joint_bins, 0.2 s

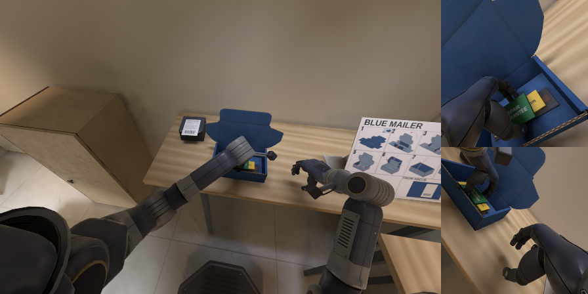R joints 34 11 -18 113 29 -86 -30, 468 -226 88, 13 5 -99, 91 38 14, 45, tips 15 17 125, 23 77 125, 6 77 125, -10 40 66, -22 39 60. L joints 1 38 -48 82 1 -82 47, 546 -9 45, 0 0 -100, -100 0 0, 52, tips 15 -10 125, 24 -78 126, 6 -78 126, -10 -43 56, -22 -42 51. Torso joints 591. Base. Camera 110 12 630, 65 11 -75, 16 -99 0

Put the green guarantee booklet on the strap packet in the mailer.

128 128 128 128 128 128 128 119 128 128 128 128 128 128 128 128 128 128 128 128 128 128 128 128 128 128 128 128 128 128 154 128 131 128 128 125 128 128 126 128 128 128 128 128 128 128 128 128 128 128
